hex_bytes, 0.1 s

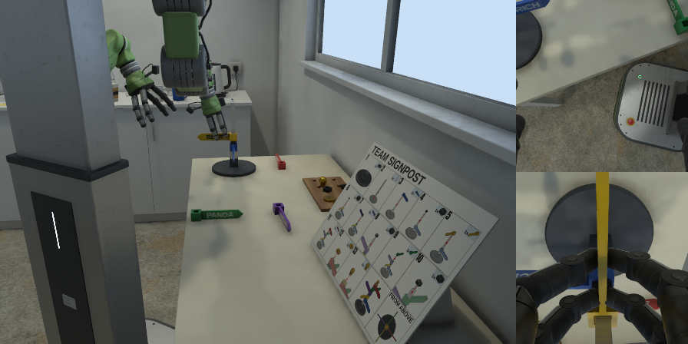R -139 397 1485, 27 96 6, -8 -4 100, 0, tips 19 -7 146, 18 8 146, -18 8 146, -18 -8 146. L -321 284 1305, 50 86 -12, -27 3 -96, 126, tips 18 74 147, 18 -74 147, -18 -74 147, -18 74 147. Base. Camera 538, 0 34 94, 100 0 0

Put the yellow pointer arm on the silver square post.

800800800800800800FFF8007A583480088D86780088786180078584D800800800800800800000800800800800800800800800800800800800800800800
